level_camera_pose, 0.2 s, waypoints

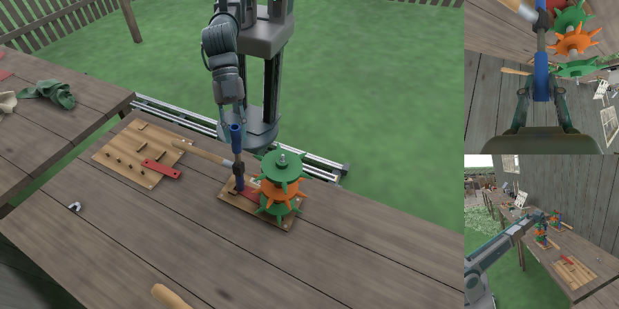R -24 448 437, 11 72 -68, 99 1 17, 24. Base. Camera 1465, -6 76 64, 100 7 0
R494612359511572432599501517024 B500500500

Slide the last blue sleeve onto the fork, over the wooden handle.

R494623359511572432599501517000
